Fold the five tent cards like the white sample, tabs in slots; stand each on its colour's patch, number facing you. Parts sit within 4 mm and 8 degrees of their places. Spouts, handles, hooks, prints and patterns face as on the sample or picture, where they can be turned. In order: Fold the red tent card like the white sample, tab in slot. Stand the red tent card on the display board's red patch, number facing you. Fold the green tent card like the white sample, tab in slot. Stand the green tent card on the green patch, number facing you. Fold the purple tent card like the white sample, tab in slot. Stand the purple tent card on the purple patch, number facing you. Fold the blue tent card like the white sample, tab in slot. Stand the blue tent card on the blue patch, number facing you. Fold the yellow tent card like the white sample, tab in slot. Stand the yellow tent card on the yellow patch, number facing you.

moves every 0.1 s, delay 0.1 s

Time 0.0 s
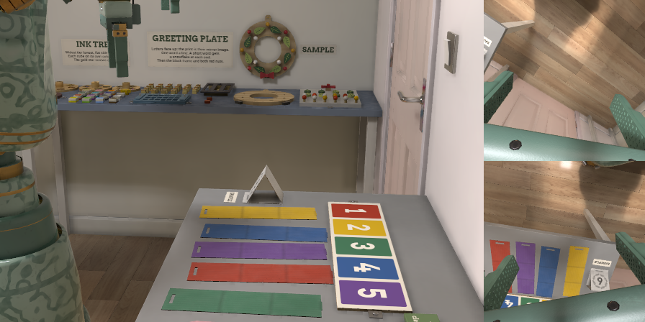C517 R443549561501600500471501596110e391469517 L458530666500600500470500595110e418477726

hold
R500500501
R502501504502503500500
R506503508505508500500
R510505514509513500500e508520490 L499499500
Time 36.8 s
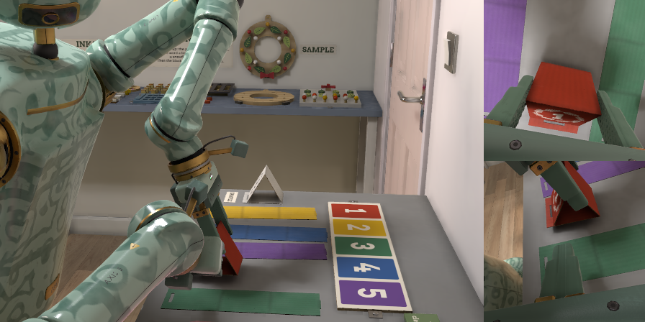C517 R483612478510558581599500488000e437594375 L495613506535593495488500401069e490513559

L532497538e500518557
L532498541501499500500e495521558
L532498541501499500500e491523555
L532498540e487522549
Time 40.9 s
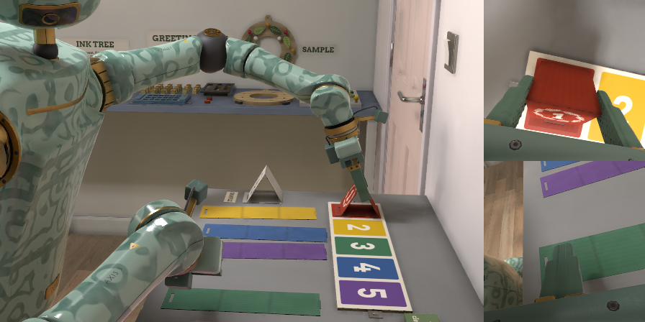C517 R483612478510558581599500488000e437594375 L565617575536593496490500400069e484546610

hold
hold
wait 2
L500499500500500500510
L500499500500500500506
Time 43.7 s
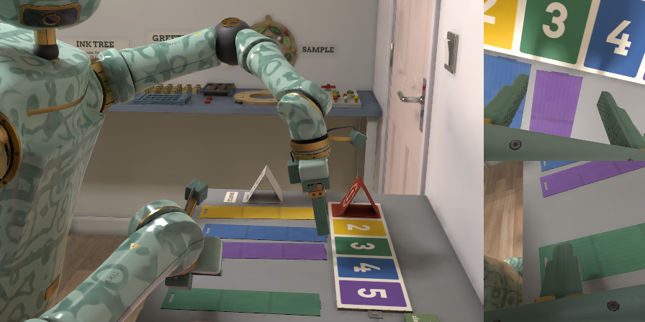C517 R483612478510558581599500488000e437594375 L536614523517599499491501400079e497539585

L488510451500500505500
L487510452500500505500
L487509450499501505500
L488509452499501505500
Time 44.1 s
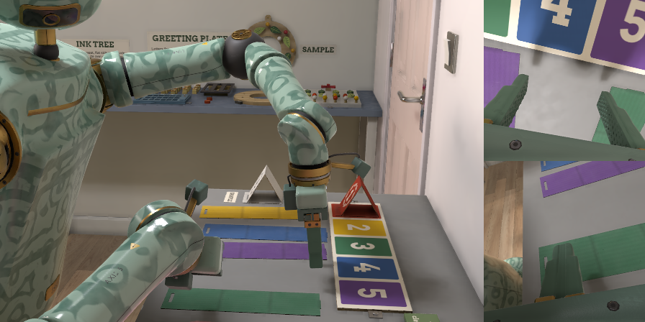C517 R483612478510558581599500488000e437594375 L531619501509600500491501400079e502543565

L489508457500500505500
L490507464500500504500
L493505475
L496503485500500501500
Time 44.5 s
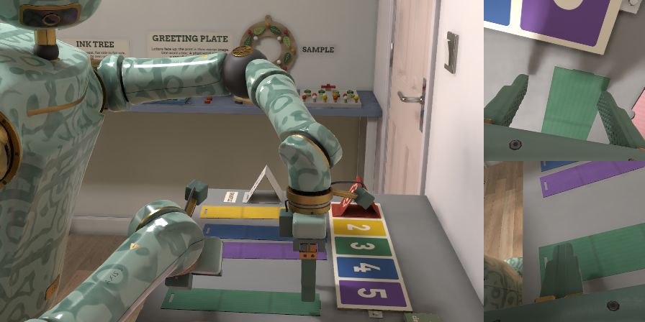C517 R483612478510558581599500488000e437594375 L527623482501600501491501400079e502549546

L498500493
hold
hold
hold
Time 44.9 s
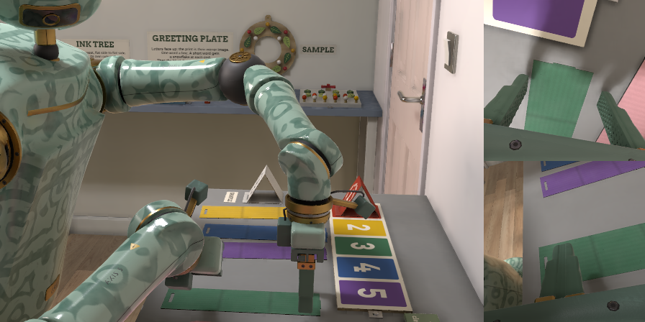C517 R483612478510558581599500488000e437594375 L526624478500600501491501400079e502550542

hold
L498505502499499500500
L497509504
L498509504
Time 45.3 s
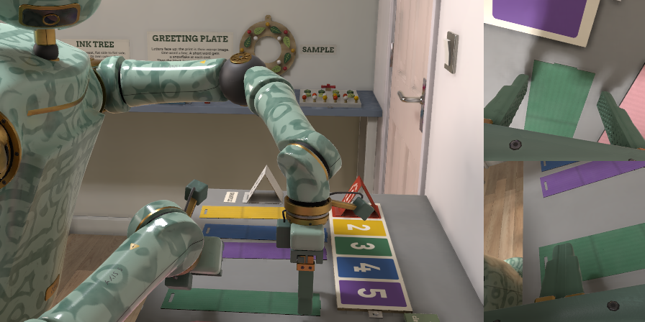C517 R483612478510558581599500488000e437594375 L525625478500600500491500400079e502551543

L500506502
L500505500
L500505500
hold
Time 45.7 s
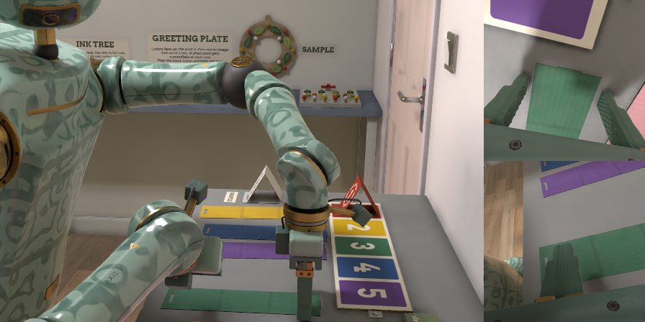C517 R483612478510558581599500488000e437594375 L525628479500600500492500400079e502552544

L499505500499500500486
hold
hold
hold
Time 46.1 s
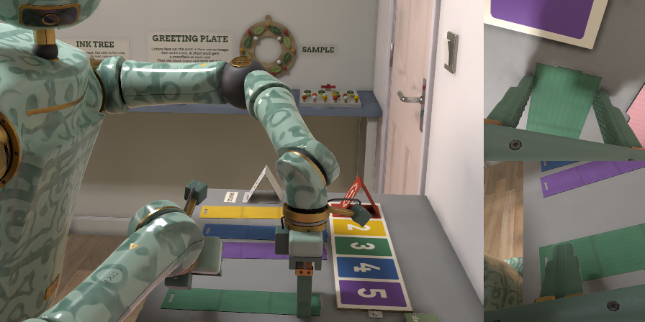C517 R483612478510558581599500488000e437594375 L525628479500600500492500400068e502552544

L500504500
L500501500499500500496
L500496500
L499491500
L499487500
L499491500
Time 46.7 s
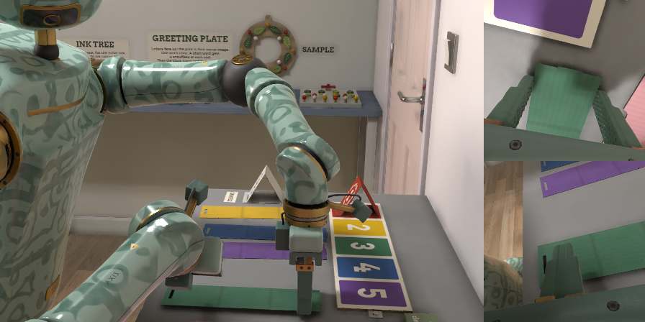C517 R483612478510558581599500488000e437594375 L525625479500600499492499400068e502551544

hold
hold
hold
L503499507
L507499515
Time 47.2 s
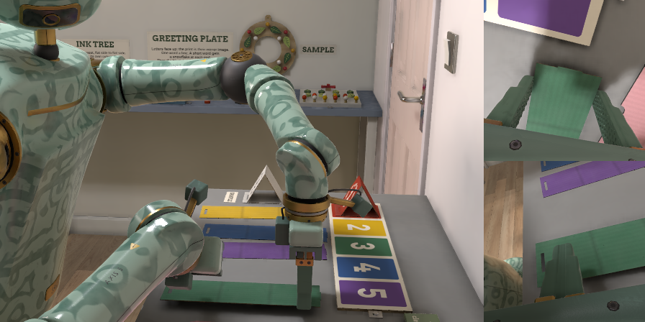C517 R483612478510558581599500488000e437594375 L525624479500600499492499400068e502550545

L514500523501501500500
L518501527501501499500
L517503523500500497500
L513505517500500495490
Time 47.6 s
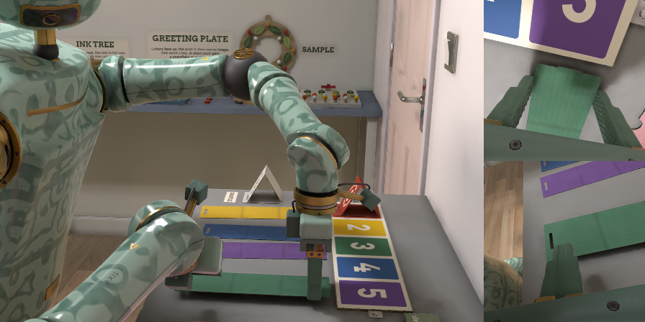C517 R483612478510558581599500488000e437594375 L531624488501600500491500400068e503549551

L506505508500500496500e500498506
R500500501 L502504502500500497500
R500503504 L500504500500500498500
R501507509500499500500 L499505500
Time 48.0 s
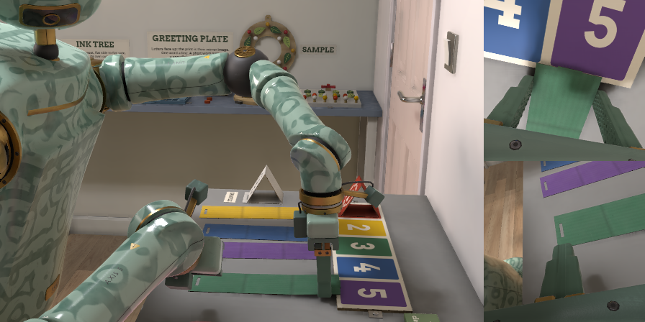C517 R483612478510558581599500488000e437594375 L534626492507600500491500400068e503549555

R503513516500498500500 L499503500500500499500
R505518521500498500500 L498502501500500498506
R504517521 L493500501499500496500
R502515519 L489497501499500492500
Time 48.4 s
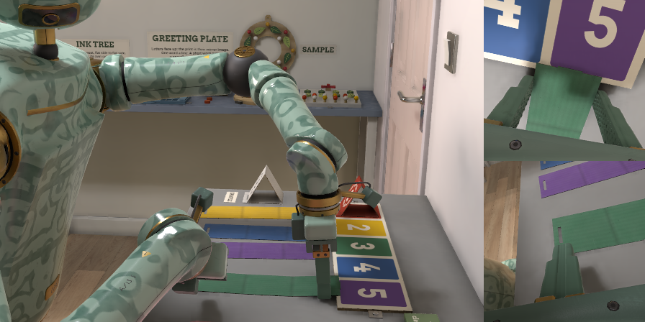C517 R484618484508557581600500490000e442599380 L534627492509600500491500400068e503549555

R500510514 L487495501499500489500
R500507508 L488495501499500489500
R500509503 L492495501499500490500
R500511501500499500500 L496495501499500490500
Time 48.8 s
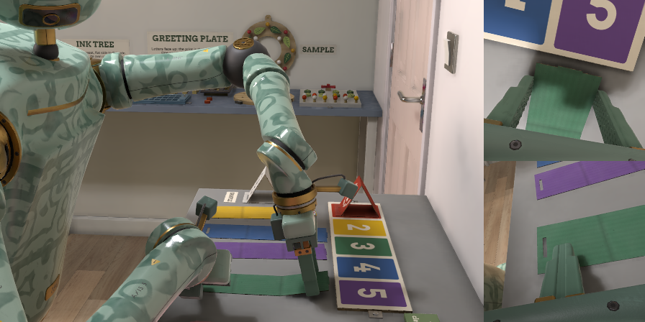C517 R485622490508558581600500490000e444604385 L530626493521598498490500400068e503545559

R499507500 L497494500499500485500
L497492500499500479500
L495491500499500477500
L494491501498500477500
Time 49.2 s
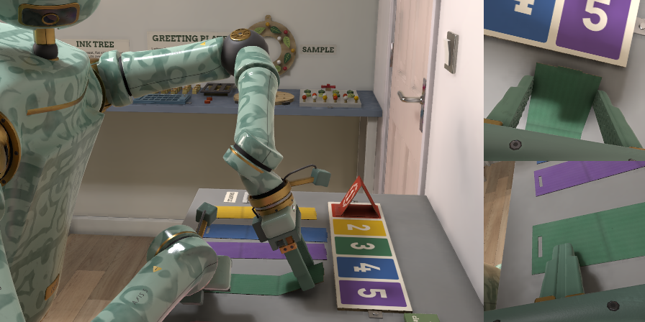C517 R485625491507557582600500491000e443605385 L528623493545589496491500400068e502541559

L493492500498500477500
L492492500499500478500e494488469
L491494499499500480500e485476452
L493496499499501483500e473468437
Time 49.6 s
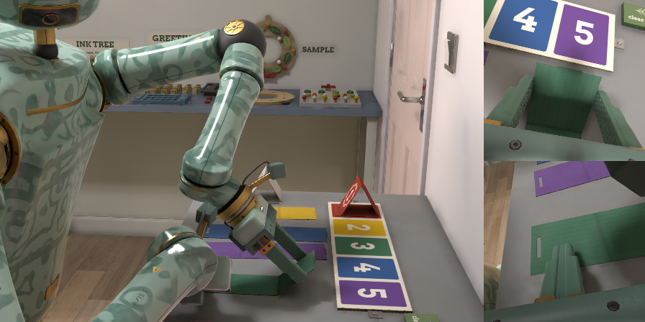C517 R485625491507556582600500491000e443605385 L525619493573568493491500400068e500536550

L498499501500500495500e481476466
L502502501502499507511e497490503
L506505502503499516500
L508507501503500521500
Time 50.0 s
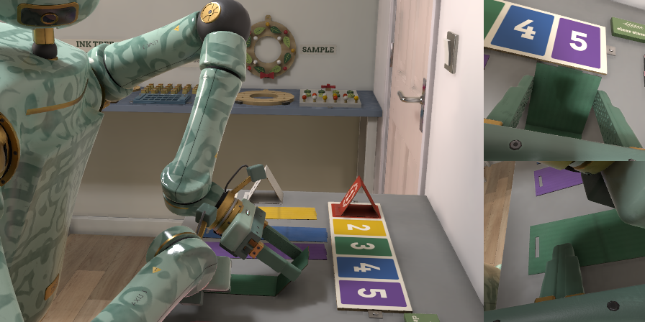C517 R485625491507557582600500491000e443605385 L524618493581558492490499400068e494526536

L508507500503500523500
L507507500503500524500e506505523
L507503500502500525500e504504518
L508497500502499526500e504506515
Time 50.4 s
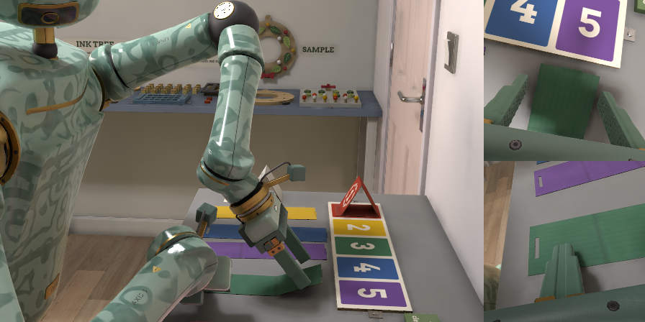C517 R485625491507557582600500491000e443605385 L527621493558581496491501400079e497528549

L510489500502498527500e505511511
L511484499501495527460e504511503
L509486498499485521460e503510495
L506491498498474513460
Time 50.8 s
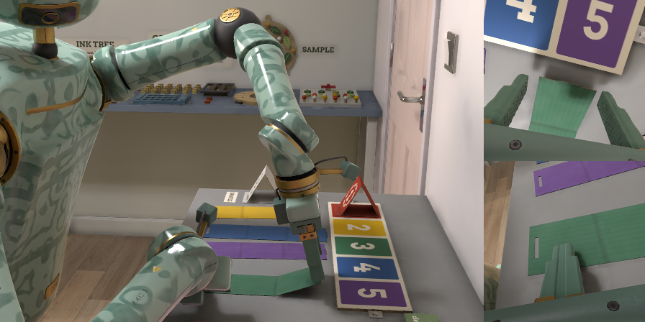C517 R485625491507557582600500491000e443605385 L532617493518598499495500400079e499532553

L505496500498467507500
L505498500499463504500
L505499500499462503500
L505500499499462502460
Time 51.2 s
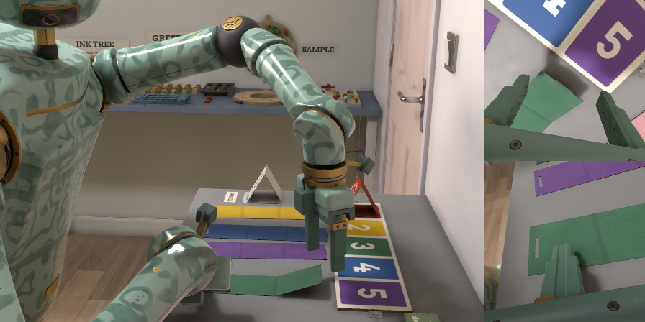C517 R485625491507557582600500491000e443605385 L534615492504600500535499406077e500535551

L505502499499462502468
L506504499499462502500
L507506500500462501500
L506508500500464500500
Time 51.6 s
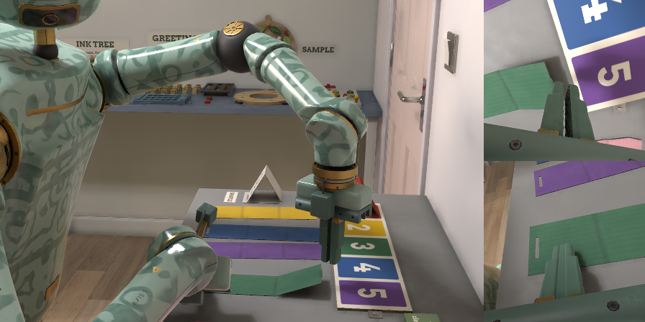C517 R485625491507557582600500491000e443605385 L537616492500600500585500448005e501537549

L504507500500472500500
L503505500500482500500
L502502500500491499500
hold
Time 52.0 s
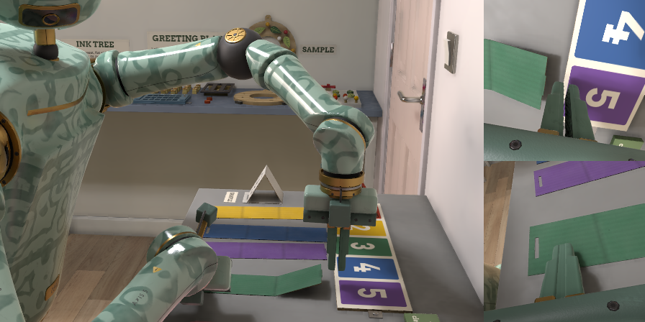C517 R485625491507557582600500491000e443605385 L539619492499600500599501489005e501540547

hold
L498507500
L495513500
L493512500
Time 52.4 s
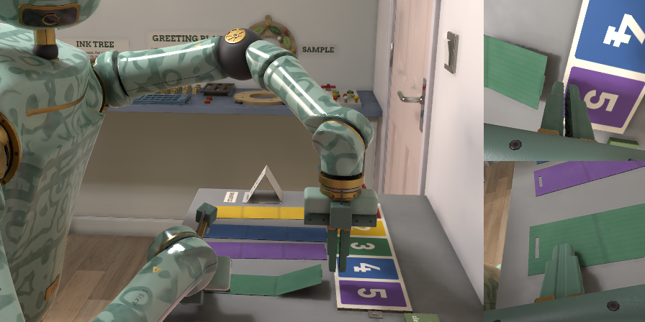C517 R485625491507557582600500491000e443605385 L539620492500600500600500491005e501540547

L492506500
L491494500
L489482501
L482477502
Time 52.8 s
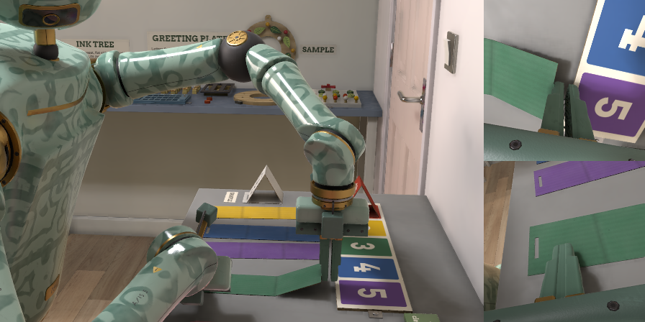C517 R485625491507557582600500491000e443605385 L536622492501600500600499491004e501540549

L476476503e493474511
L474475503
L473473503
L472473503
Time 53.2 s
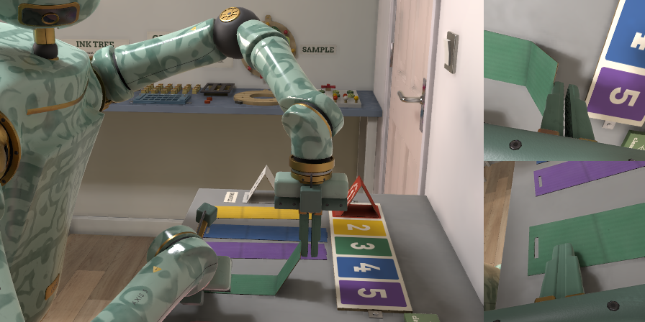C517 R485625491507557582600500491000e443605385 L527611493501600500600499491005e499530553

L471474503500501501538
L469477503
L466480503500500501540
L463490504501500500530
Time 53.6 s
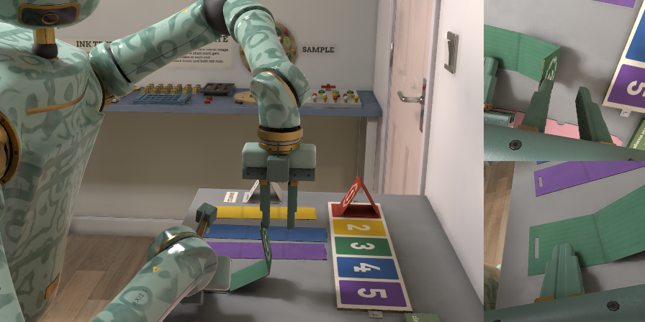C517 R485625491507557582600500491000e443605385 L514600494500600500599500490042e494520559

L462502504501500500530
L464513503
L468521503
L474525502
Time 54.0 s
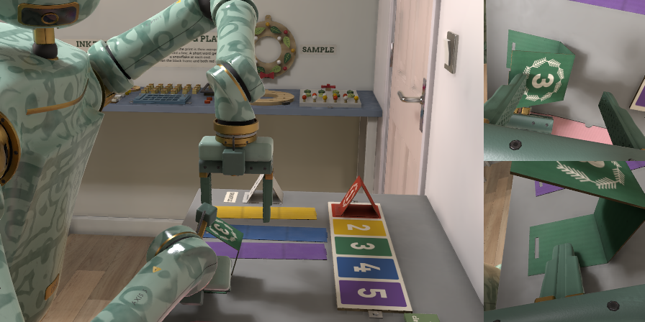C517 R485625491507557582600500491000e443605385 L497600496501600500600499490083e492516561

L481526502
L486524502
L490520501
L495517500
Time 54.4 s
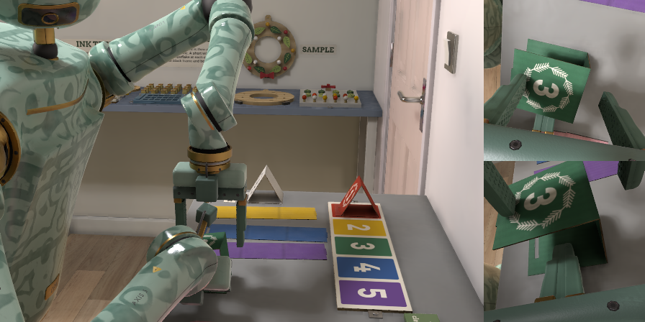C517 R485625491507557582600500491000e443605385 L489610496500600500600500490083e494520558

L498515500499500500464
L500512500e506514502
L501508500e508518505
L501504500e505512503
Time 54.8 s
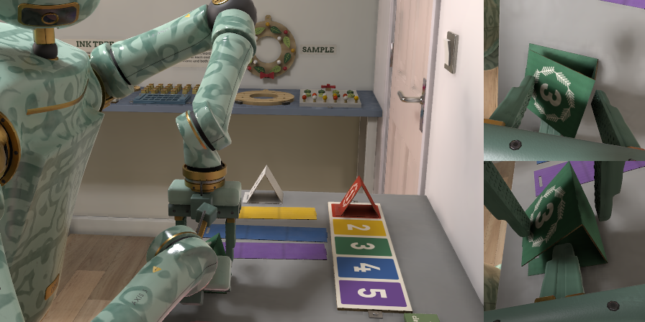C517 R485625491507557582600500491000e443605385 L486618497500600500600500490050e497525557

hold
hold
hold
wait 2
L498502500e505513505
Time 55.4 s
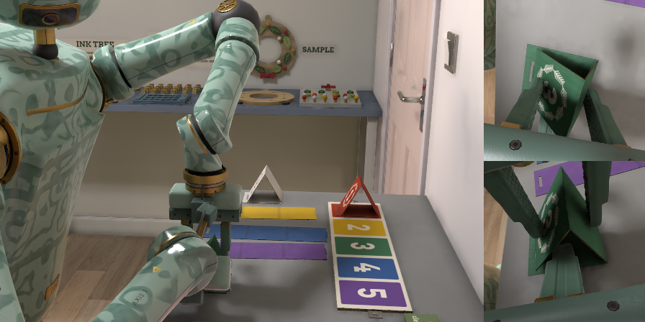C517 R485625491507557582600500491000e443605385 L487619497500600500600500490047e498528557

L497503500e509526509
L498503501e506519506
L499503501e502508501
L500503500
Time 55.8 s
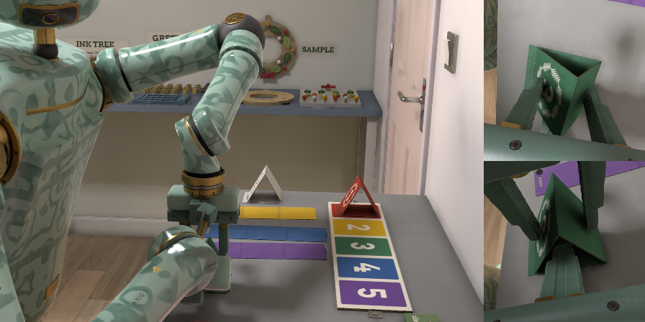C517 R485625491507557582600500491000e443605385 L486620497500600500600500490047e500535560

L500503500
hold
L500503500
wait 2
L500502500500500500512
L500499500501500500540
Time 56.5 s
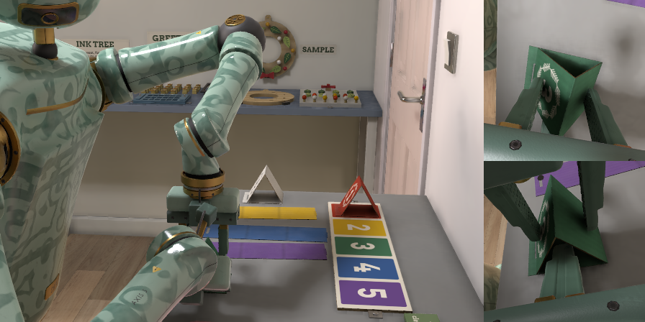C517 R485625491507557582600500491000e443605385 L486621497500600500600500490047e501535560

R501503500 L500495500501502500540
R501501500 L501490500501506499512
R501498498499501500500 L502487501502515497500
R500493494 L502485501504525495500
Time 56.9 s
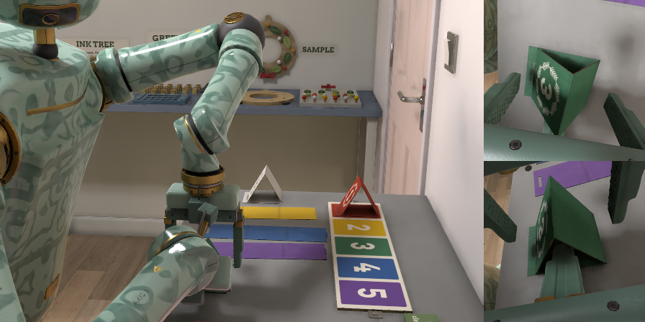C517 R485625491507557582600500491000e444605385 L486619497501600501599499486095e500533560

R499486485 L501488501506533493500
R498481476 L502492501507537492500
R497479470 L502496500507538493500
R497479470 L502499500507539493500
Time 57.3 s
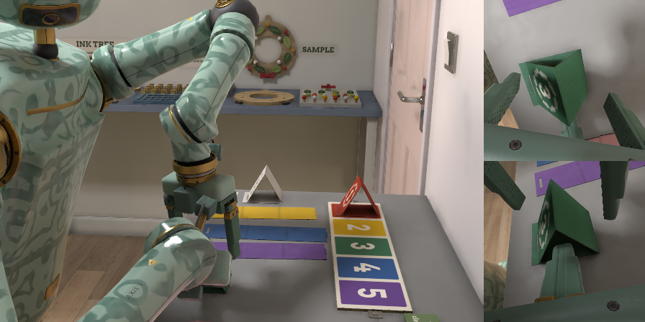C517 R485619484508557582600500490000e441600380 L487613497512599506581493442095e497525555

R497483475 L502500500506540492500
R498489483 L502501499506539492500e491486489
R499494491 L502505499506538492500
L501508499506534493500
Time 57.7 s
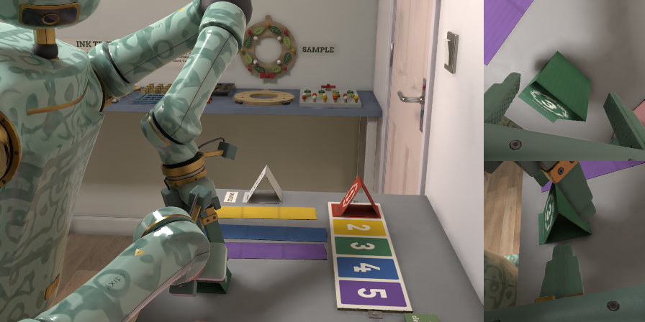C517 R484612474508557582600500490000e435592373 L488614497527596504532494406095e493519550

L501509499504525495500
L500508499503516496500
L499504500501508498500
L500501500
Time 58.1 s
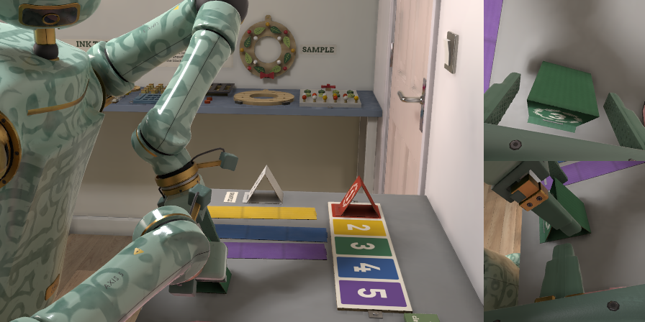C517 R484612473508557582600500490000e435591372 L489617497535594497492500400095e492518546

hold
hold
L499499500500500500470
hold
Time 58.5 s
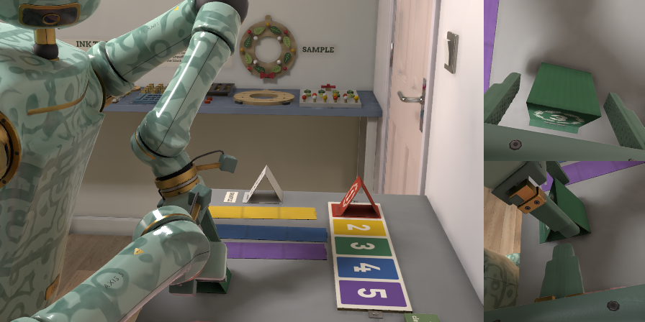C517 R484612473508557582600500490000e435591372 L489618497536593497490500400095e492518546

hold
hold
hold
L502497500
L504494501
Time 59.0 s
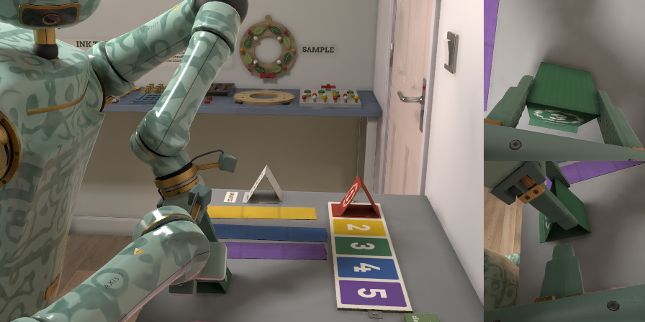C517 R484612473508557582600500490000e435591372 L489618497536593497490500401069e492518546

L510492504e497493509
L518490508
L526490513
L534491518
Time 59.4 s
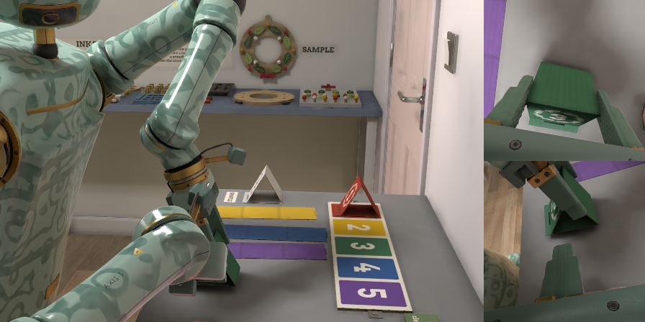C517 R484612473508557582600500490000e435591372 L494614498535593496490500401069e491515551

L541493523501499499500e503504536
L544496526e505511540
L545498528
L545498528e502515535
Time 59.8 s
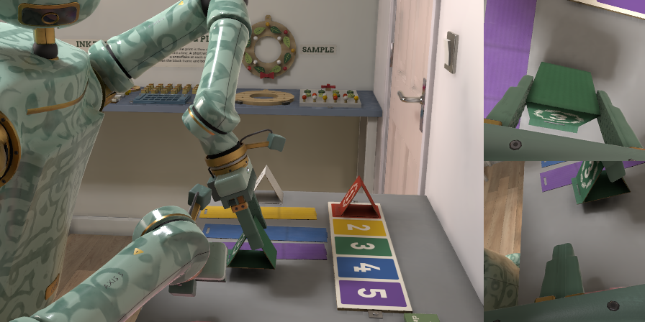C517 R484612473508557582600500490000e435591372 L511612507535593497490500400069e493517567

L544498527
L545498528500499500500e501518528
L545498527e502519526
L544499525e501515516
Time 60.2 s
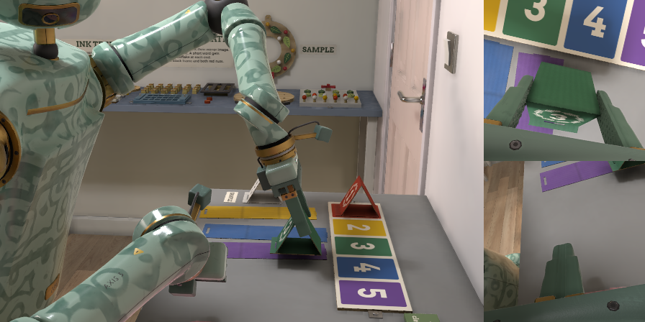C517 R484612473508557582600500490000e435591372 L531611520535594497491500400069e493524581

L543501521e502512508
L541504516e505512499
L534505509
L527505504
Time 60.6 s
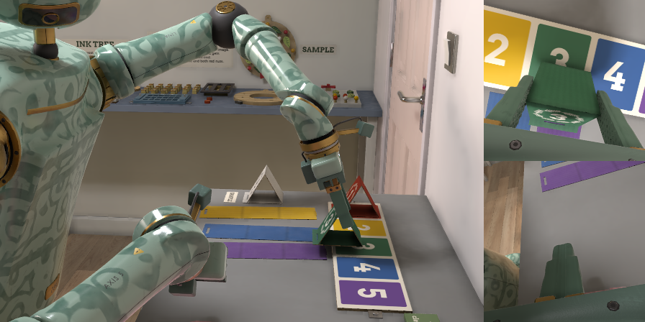C517 R484612473508557582600500490000e435591372 L550612529535594497491500400069e495531585

L519505500
L511503499
L504500499
hold
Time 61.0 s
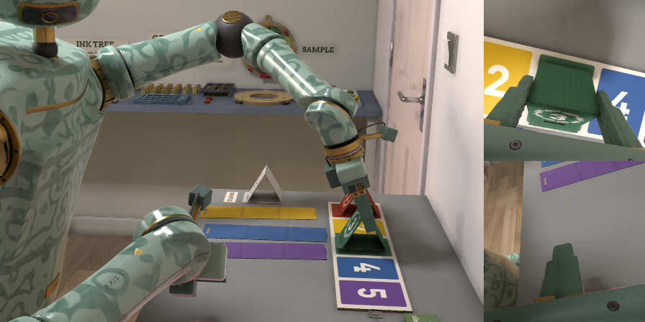C517 R484612473508557582600500490000e435591372 L560615531536593497491501400069e497535582

hold
L501502498
L502504498499500500500
L501504499
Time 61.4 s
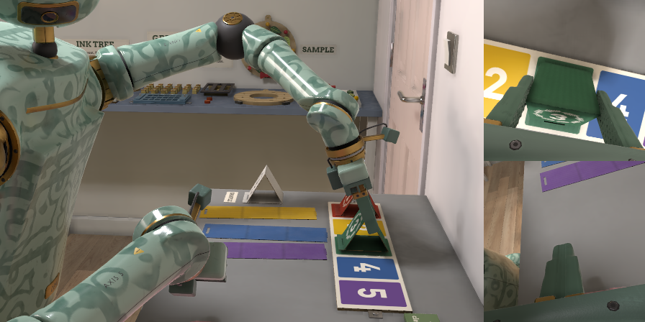C517 R484612473508557582600500490000e435591372 L560615530536593497491500400069e497535581

L500503500
hold
L500501500500500500510
L500500500500500500506
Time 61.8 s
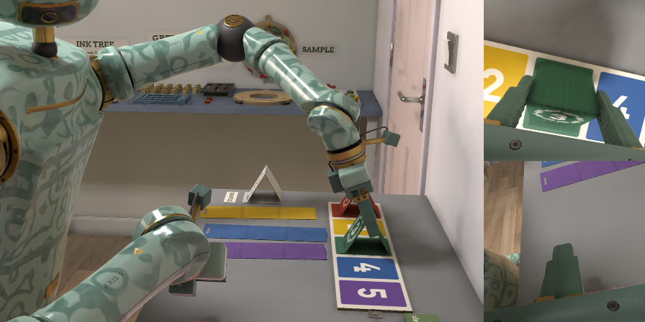C517 R484612473508557582600500490000e435591372 L561617530536593497491500400069e498536581

hold
L499499500
hold
hold
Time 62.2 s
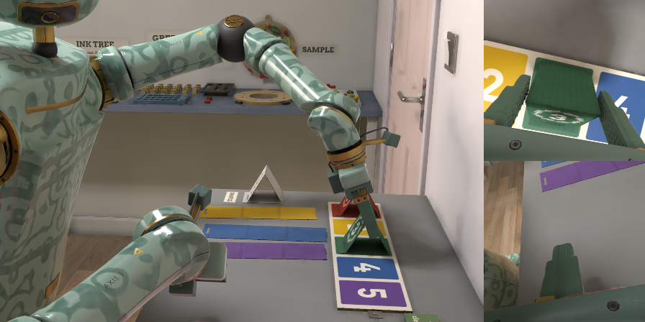C517 R484612473508557582600500490000e435591372 L561617530536593497491500400075e498537581

L496496501
L491491501
L485485501
L479481502
